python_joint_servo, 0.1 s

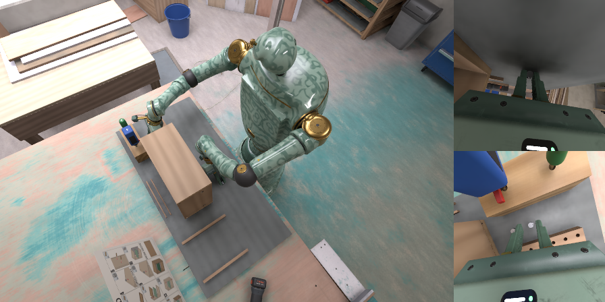R joints 49 33 -36 92 74 -114 76, 584 -272 80, 34 -5 -94, -13 -99 0, 27. L joints 84 1 -115 85 132 -142 55, 403 113 28, 1 72 -70, -100 0 -1, 12. Torso joints 312. Base. Camera 647 444 1183, -28 -35 -89, -83 56 4
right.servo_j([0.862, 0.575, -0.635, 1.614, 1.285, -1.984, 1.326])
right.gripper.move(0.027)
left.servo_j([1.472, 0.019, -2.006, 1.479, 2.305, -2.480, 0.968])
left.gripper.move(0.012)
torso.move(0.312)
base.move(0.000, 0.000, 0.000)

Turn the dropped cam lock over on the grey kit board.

right.servo_j([0.863, 0.575, -0.635, 1.616, 1.286, -1.985, 1.327])
left.servo_j([1.471, 0.028, -1.997, 1.490, 2.293, -2.474, 0.965])
left.gripper.move(0.027)
